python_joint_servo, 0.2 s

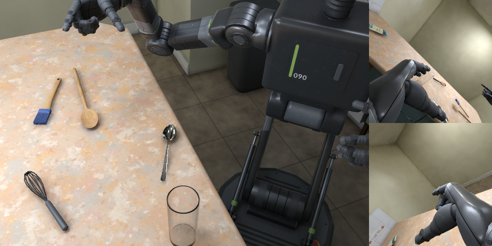R joints -17 58 77 124 81 -60 83, 360 -486 330, 80 58 -13, 59 -79 14, 72, tips 15 -12 123, 15 105 124, 6 44 79, -10 40 69, -22 38 66. L joints 43 44 -7 136 -99 58 -90, 376 83 274, -9 -99 -14, -100 9 -2, 96, tips 15 12 123, 21 -106 124, 4 -106 125, -13 -107 122, -28 -104 102. Torso joints 252. Camera 958 -12 773, -65 -28 -71, -40 92 1
right.servo_j([-0.291, 1.012, 1.344, 2.164, 1.407, -1.042, 1.444])
right.gripper.move(0.072)
right.move_thumb(0.015, -0.012, 0.123)
right.move_index(0.015, 0.105, 0.124)
right.move_middle(0.006, 0.044, 0.079)
right.move_ring(-0.010, 0.040, 0.069)
right.move_little(-0.022, 0.038, 0.066)
left.servo_j([0.754, 0.767, -0.126, 2.373, -1.724, 1.020, -1.568])
left.gripper.move(0.096)
left.move_thumb(0.015, 0.012, 0.123)
left.move_index(0.021, -0.106, 0.124)
left.move_middle(0.004, -0.106, 0.125)
left.move_ring(-0.013, -0.107, 0.122)
left.move_little(-0.028, -0.104, 0.102)
torso.move(0.252)

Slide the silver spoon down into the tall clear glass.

right.gripper.move(0.071)
right.move_index(0.015, 0.102, 0.125)
right.move_middle(0.006, 0.044, 0.074)
right.move_ring(-0.010, 0.040, 0.066)
right.move_little(-0.021, 0.039, 0.059)
